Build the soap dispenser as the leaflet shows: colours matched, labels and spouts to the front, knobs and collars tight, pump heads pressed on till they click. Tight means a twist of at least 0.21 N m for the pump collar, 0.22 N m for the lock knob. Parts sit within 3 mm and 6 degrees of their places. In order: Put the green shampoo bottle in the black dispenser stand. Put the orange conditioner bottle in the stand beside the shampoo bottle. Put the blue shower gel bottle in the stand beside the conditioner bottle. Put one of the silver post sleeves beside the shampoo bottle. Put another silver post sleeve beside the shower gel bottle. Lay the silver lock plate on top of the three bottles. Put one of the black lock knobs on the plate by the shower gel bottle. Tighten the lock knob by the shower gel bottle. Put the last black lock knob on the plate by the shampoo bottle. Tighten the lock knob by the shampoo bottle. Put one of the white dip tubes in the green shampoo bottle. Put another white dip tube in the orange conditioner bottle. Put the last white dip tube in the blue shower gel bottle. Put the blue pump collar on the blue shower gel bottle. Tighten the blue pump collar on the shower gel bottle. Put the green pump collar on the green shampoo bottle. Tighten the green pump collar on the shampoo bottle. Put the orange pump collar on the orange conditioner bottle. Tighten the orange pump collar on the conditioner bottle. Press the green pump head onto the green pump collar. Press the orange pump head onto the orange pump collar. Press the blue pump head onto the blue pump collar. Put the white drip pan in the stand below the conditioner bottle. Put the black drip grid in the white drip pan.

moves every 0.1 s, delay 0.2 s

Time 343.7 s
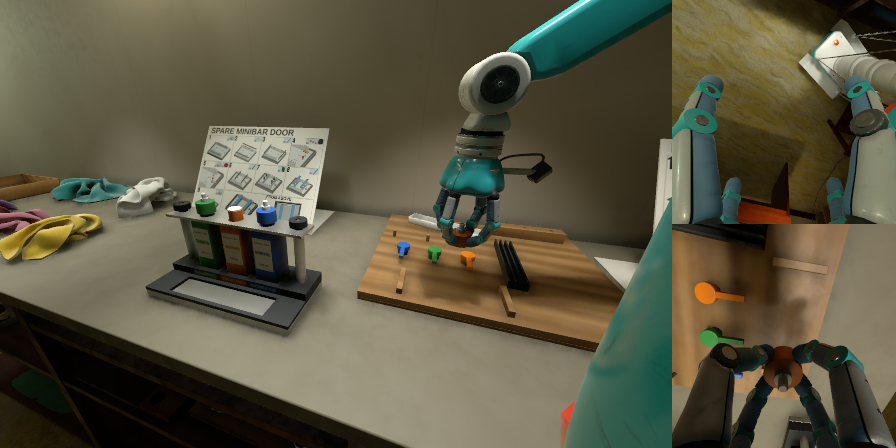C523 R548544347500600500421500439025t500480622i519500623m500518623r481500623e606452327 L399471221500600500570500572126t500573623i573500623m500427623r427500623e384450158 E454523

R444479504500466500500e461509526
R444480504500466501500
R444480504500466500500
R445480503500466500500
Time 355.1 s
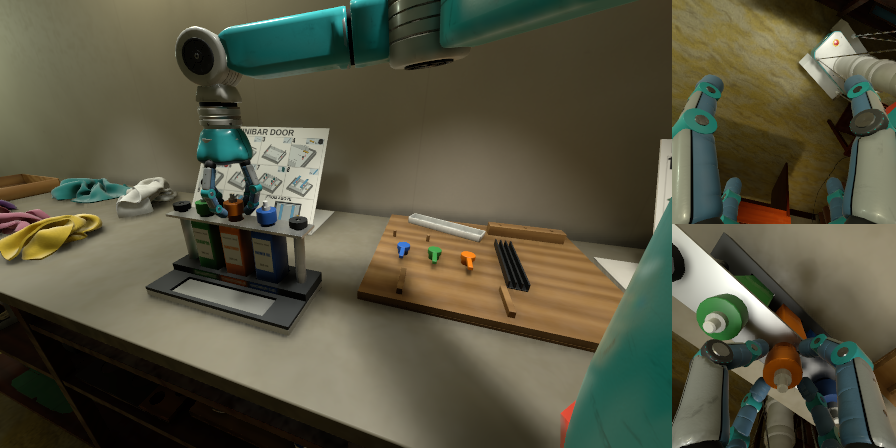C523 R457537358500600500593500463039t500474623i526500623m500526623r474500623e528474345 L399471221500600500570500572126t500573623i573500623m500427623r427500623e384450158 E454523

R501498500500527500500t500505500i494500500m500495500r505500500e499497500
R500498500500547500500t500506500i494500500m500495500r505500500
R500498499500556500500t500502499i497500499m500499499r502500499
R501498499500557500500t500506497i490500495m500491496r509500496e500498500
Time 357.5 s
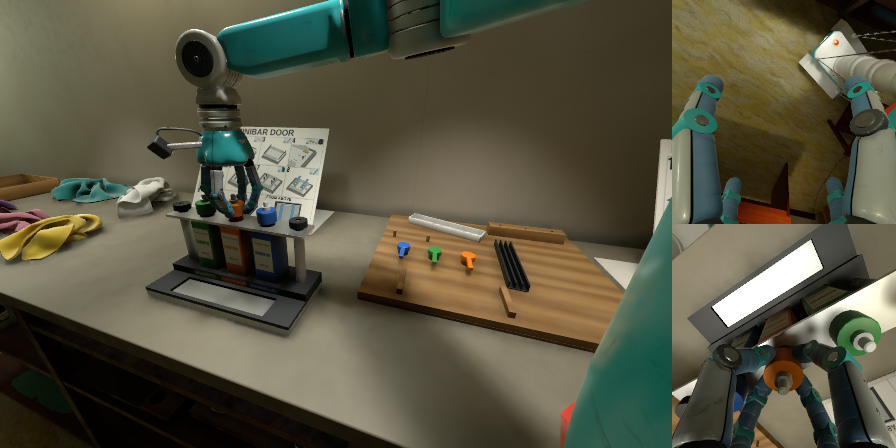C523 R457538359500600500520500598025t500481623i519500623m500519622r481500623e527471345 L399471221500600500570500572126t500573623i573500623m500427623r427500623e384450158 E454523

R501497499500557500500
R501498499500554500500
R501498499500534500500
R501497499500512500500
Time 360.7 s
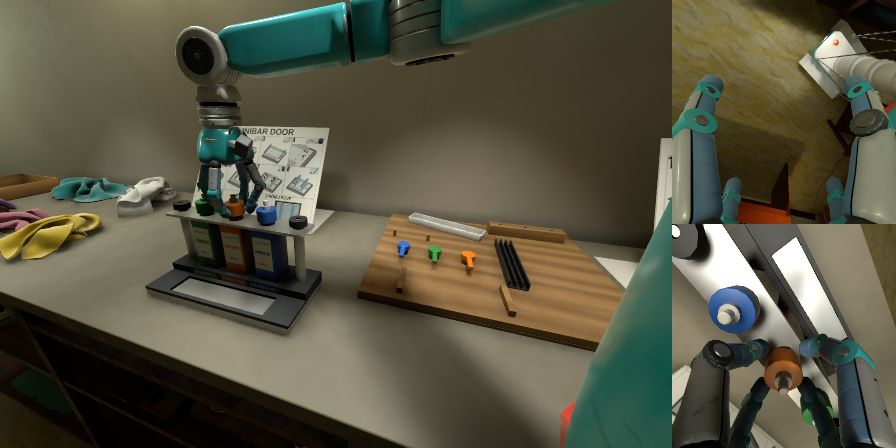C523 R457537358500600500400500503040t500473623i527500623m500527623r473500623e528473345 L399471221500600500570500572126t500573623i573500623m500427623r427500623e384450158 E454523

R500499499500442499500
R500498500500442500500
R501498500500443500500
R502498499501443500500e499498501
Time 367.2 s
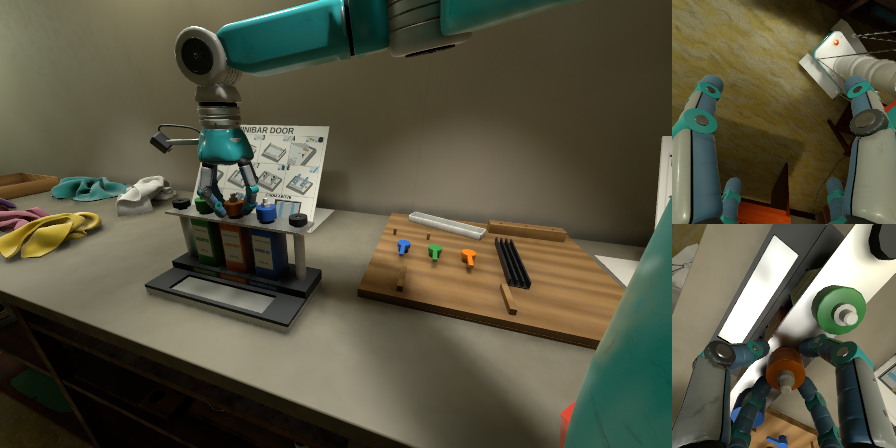C523 R457537358500600500539500592040t500473624i527500623m500527623r474500623e527470345 L399470221500600500570500572126t500573623i573500623m500427623r427500623e384449159 E454523

R500499499500443500500
R500498500501443500500
R501498499501442500500
R501498500500442500500e501500500
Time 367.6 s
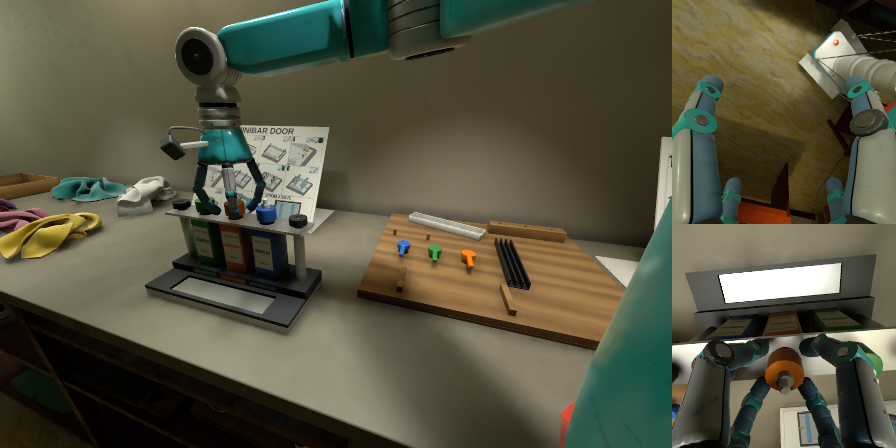C523 R457537358500600500455500590041t500473624i527500623m500527623r473500623e527471345 L399470221500600500570500572126t500573623i573500623m500427623r427500623e384449159 E454523

R501498500500443500500
R500497499501443500500
R501498499501443500500
R501498499500443500500e500499500
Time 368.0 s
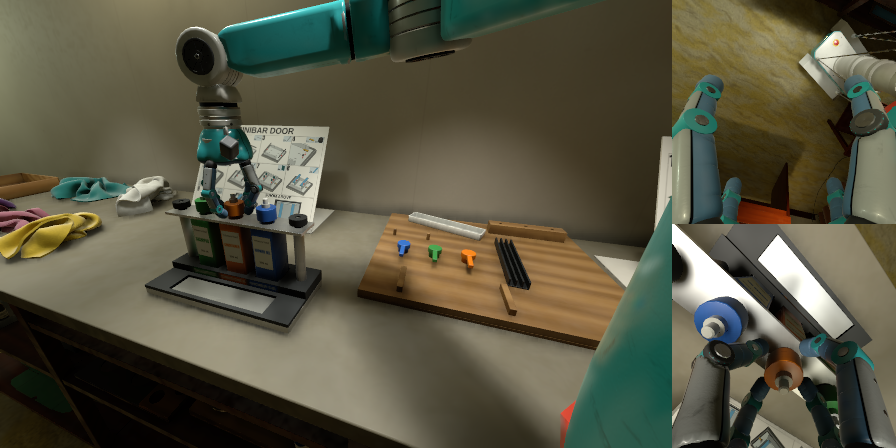C523 R457537358500600500403500524041t500473624i527500623m500527623r473500623e527472345 L399470221500600500570500572126t500573623i573500623m500427623r427500623e384449159 E454523

R501499500500442499500
R500498500500442500500
R500499499500443500500
R501498499501443500500e501498500
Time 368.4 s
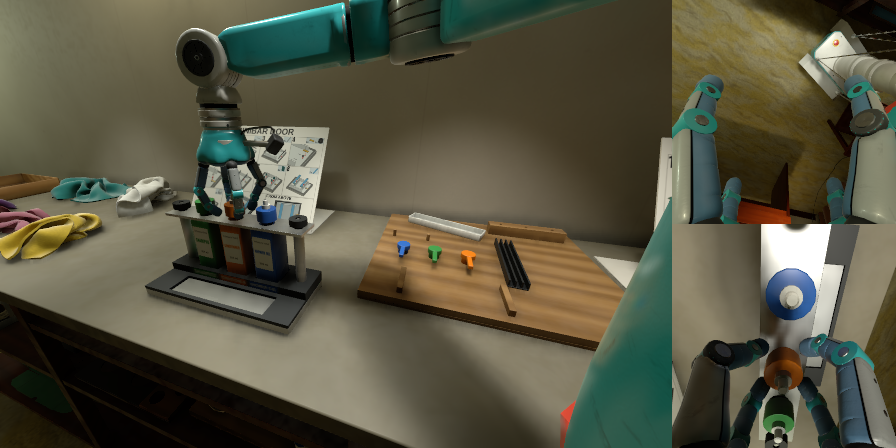C523 R457538359500600500419500441041t500473624i527500623m500527623r473500623e527473345 L399471221500600500570500572126t500573623i573500623m500427623r427500623e384450159 E454523

R501498499501442500500
R501497500501442500500
R501498499500443500500
R500498499500443500500
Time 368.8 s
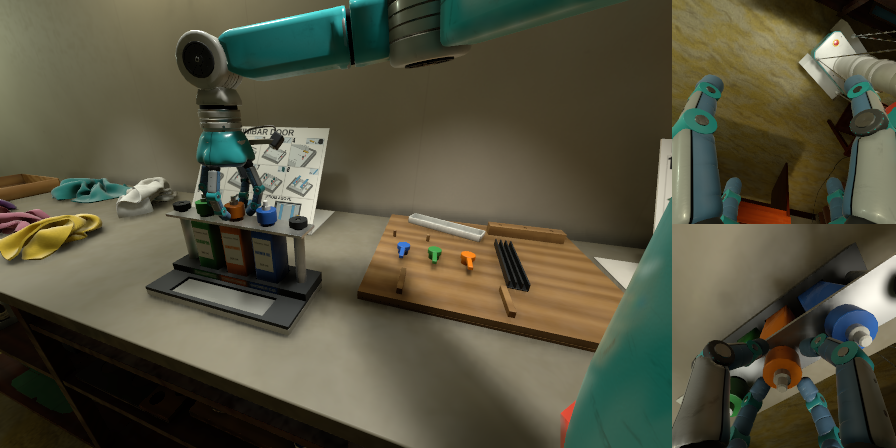C523 R457538358500600500493500400041t500473624i527500623m500527623r473500623e528474345 L399471221500600500570500572126t500573623i573500623m500427623r427500623e384450158 E454523

R500498499500442500500e499499500
R501498499500442500500
R501497500501447500500
R501498500501467500500
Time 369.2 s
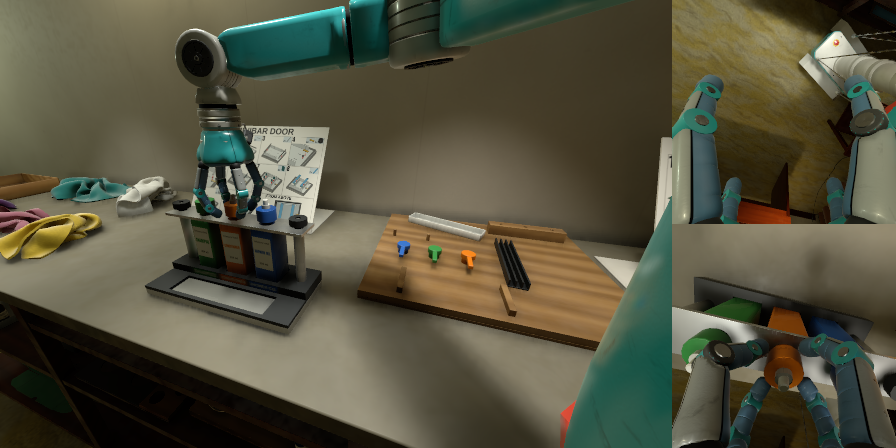C523 R457537358500600500571500430041t500473624i527500623m500527623r473500623e527473345 L399470221500600500570500572126t500573623i573500623m500427623r427500623e384449158 E454523

R501499499500488500500
R500498499
hold
Rt500505500i495500500m500496500r505500500
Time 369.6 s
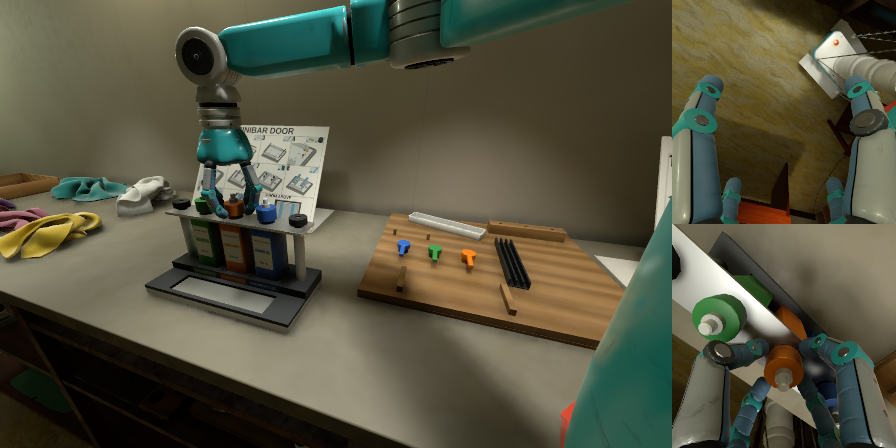C523 R457537358500600500593500464041t500473624i527500623m500527623r473500623e528474345 L399470221500600500570500572126t500573623i573500623m500427623r427500623e384449159 E454523

R501498499500501500500t500506500i494500500m500495500r506500500
R501498499500502500500t500506500i494500500m500495500r506500500
R501498500500504500500t500506500i494500500m500495500r506500500
R501498500500509500500t500506500i494500500m500495500r506500500
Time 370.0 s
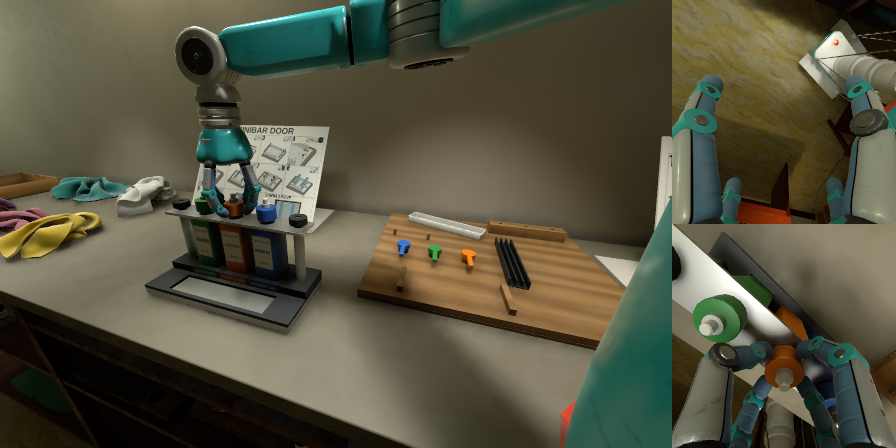C523 R457537358500600500593500463035t500477624i524500624m500525623r476500624e528474345 L399470221500600500570500572126t500573623i573500623m500427623r427500623e384449159 E454523

R501498499500526500500t500501499i499500499m500495500r506500499
R501499499500543500500t500504498i496500498m500498499r503500498e499498500
R501499499500551500500t500509496i488500495m500491496r510500495
R501498499500553500500t500515494i481500491m500485492r516500492
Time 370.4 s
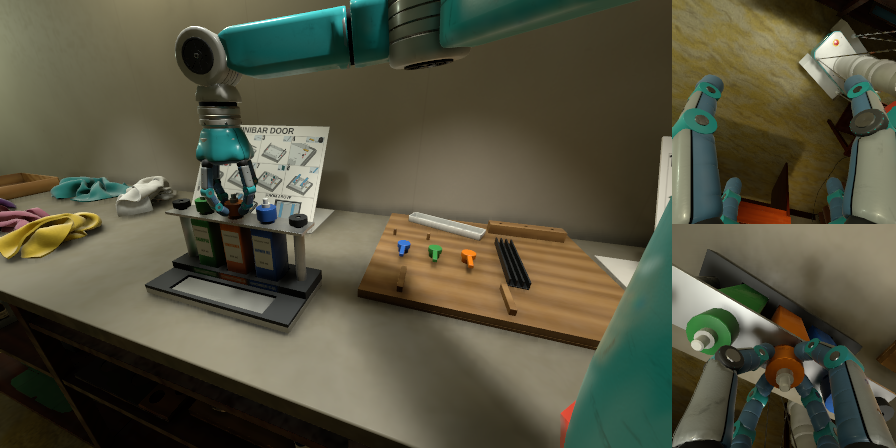C523 R457537358500600500579500438028t500479624i522500624m500520624r481500624e528474345 L399470221500600500570500572126t500573623i573500623m500427623r427500623e384449159 E454523

R501498499500554500500t500513494i483500492m500486493r515500493e499499500
R501498499500554500500t500514494i482500492m500485493r516500493
R501498499500554500500t500515493i480500491m500483492r518500491
R501498499500554500500t500513494i482500492m500485493r516500492e499499500
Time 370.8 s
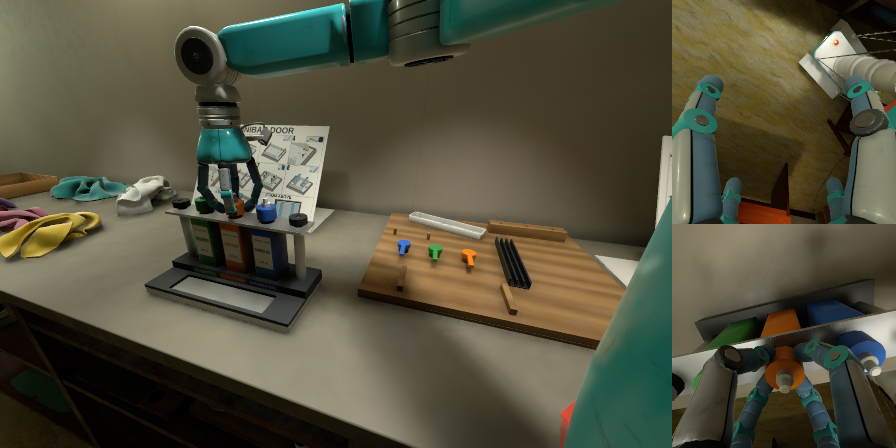C523 R457537358500600500510500401025t500481624i520500623m500519623r481500623e528473345 L399470221500600500570500572126t500573623i573500623m500427623r427500623e384449159 E454523

R501498499500553500500t500515493i480500491m500483492r518500491
R501498499500553501500t500513494i482500492m500485493r516500492
R501498498500554501500i483500492m500486493r515500493e501497500
R501498498499554500500i482500491m500485493r516500492
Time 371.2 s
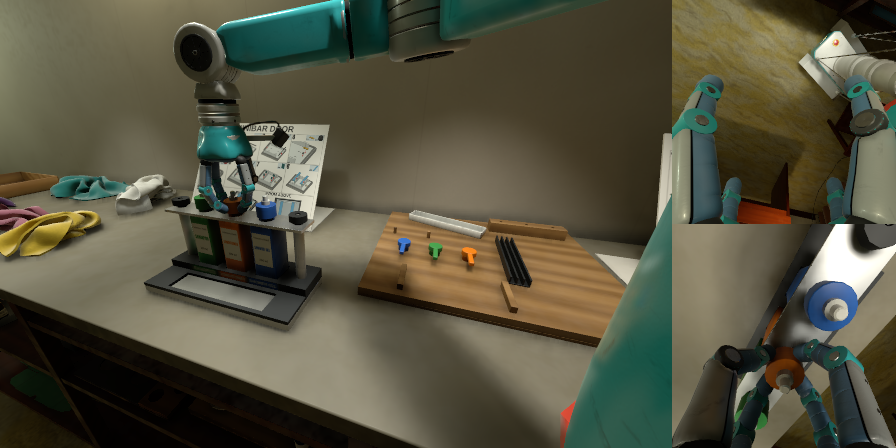C523 R457536359500600501443501418025t500481624i520500623m500519623r482500623e527472345 L399469221500600500570500572126t500573623i573500623m500427623r427500623e384449159 E454523

R501498498499553500500t500514493i481500491m500484492r517500491
R501498498500551500500t500515492i479500489m500482491r519500490
R500498498500542500500t500516492m500481490r520500489e501497499
R500498498500531501500 Le500501500
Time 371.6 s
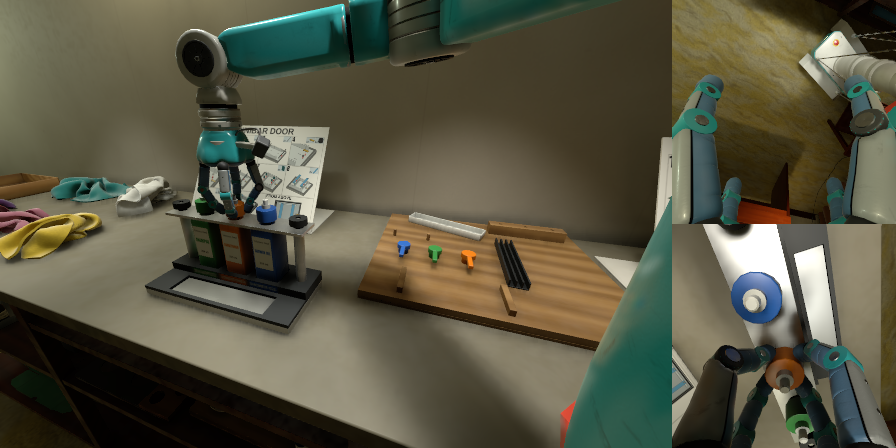C523 R457538359500600500401500484025t500481624i520500623m500519623r481500623e527473345 L399470221500600500570500572126t500573623i573500623m500427623r427500623e384450158 E454523

R500498498500526501500e501497500
R501498499500525500500t500513494i481499491m500484492r517499492
R501498499500525500500t500515493i480499490m500482491r519499491
R501498499500525500500i479499489m501481490r520499490
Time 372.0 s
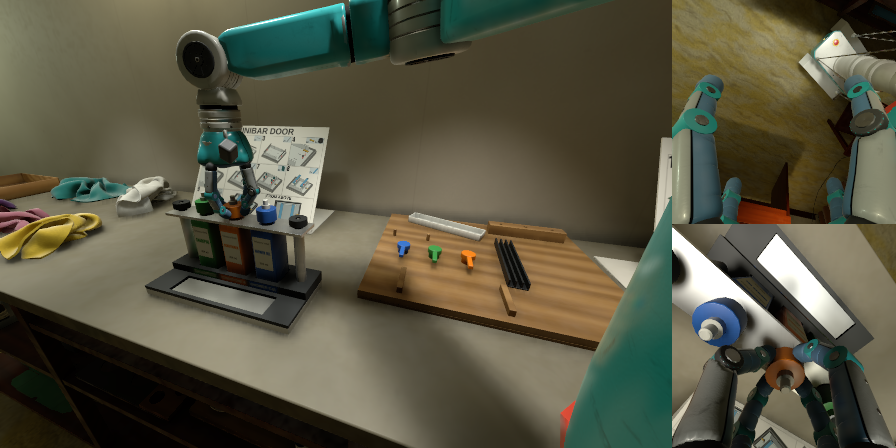C523 R457538358500600500408500540025t500481623i520500623m500519623r482500623e528473345 L399471221500600500570500572126t500573623i573500623m500427623r427500623e384450158 E454523

R501498499500525500500
R500498499500524500500
R501498499500498500500
hold
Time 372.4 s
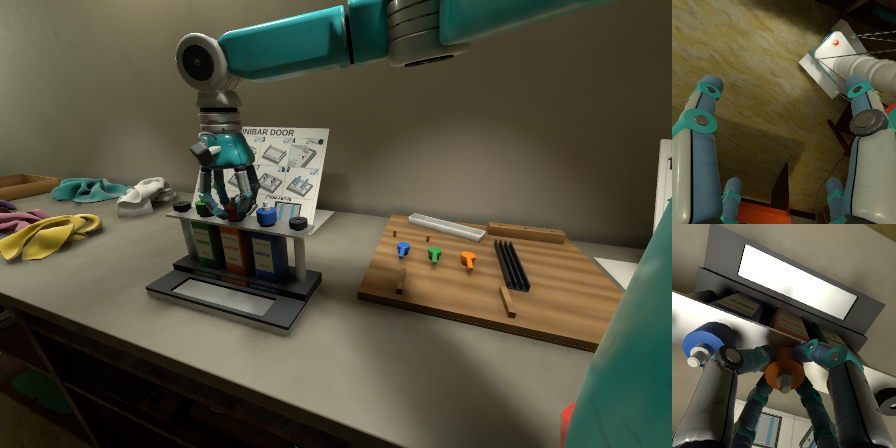C523 R457539359500600501429500570025t500481623i520500623m500519623r482500623e527473345 L399471221500600500570500572126t500573623i573500623m500427623r427500623e384450158 E454523

hold
hold
hold
R501498499500511500500 L501499499
R501498499500521500500
